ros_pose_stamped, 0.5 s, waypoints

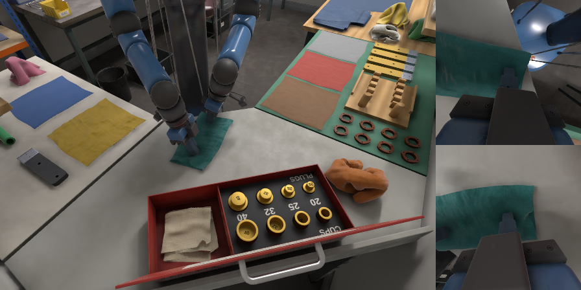R 460 3 17, 12 25 -96, 91 -42 1, 0. L 318 66 17, -11 -24 -96, -91 42 0, 0. Base. Camera 947 58 625, -64 4 -77, 8 100 -2
right_pose: {position: {x: 0.4603, y: 0.0033, z: 0.0172}, orientation: {x: -0.835, y: -0.533, z: -0.118, w: 0.072}}
right_gripper: {position: 0.0000}
left_pose: {position: {x: 0.3181, y: 0.0665, z: 0.0174}, orientation: {x: 0.532, y: -0.836, z: 0.073, w: 0.115}}
left_gripper: {position: 0.0000}
base: {forward: 0.0000, left: 0.0000, turn_left: 0.000}

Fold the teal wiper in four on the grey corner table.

right_pose: {position: {x: 0.4539, y: 0.0200, z: 0.0159}, orientation: {x: -0.759, y: -0.636, z: -0.108, w: 0.089}}
left_pose: {position: {x: 0.3017, y: 0.0447, z: 0.0166}, orientation: {x: 0.633, y: -0.761, z: 0.089, w: 0.106}}
left_gripper: {position: 0.0005}
base: {forward: 0.0002, left: 0.0000, turn_left: 0.000}
